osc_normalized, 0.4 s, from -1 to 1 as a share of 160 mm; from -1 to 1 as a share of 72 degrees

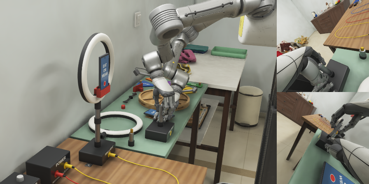R 405 151 792, 4 16 -99, 23 96 17, 39, tips 30 105 101, 29 155 104, 5 166 110, -19 156 105. L 425 283 898, 0 1 -100, 79 -61 0, 30, tips 15 -27 134, 24 -73 135, 6 -73 135, -11 -66 131. Base. Camera 173 1708 1490, 23 -91 -33, -97 -26 4

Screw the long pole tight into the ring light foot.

[-0.001, 0.002, 0.000, 0.000, 0.000, 0.000, 0.53, 0.000, 0.000, 0.000, 0.000, 0.000, 0.000, 0.000, 0.000, 0.000, 0.000, 0.000, 0.000, -0.003, 0.003, 0.000, 0.003, 0.005, 0.366, 0.71, 0.012, -0.060, 0.000, -0.001, 0.058, 0.001, 0.000, 0.051, 0.006, 0.000, 0.036, 0.005, 0.000, 0.000, 0.000]
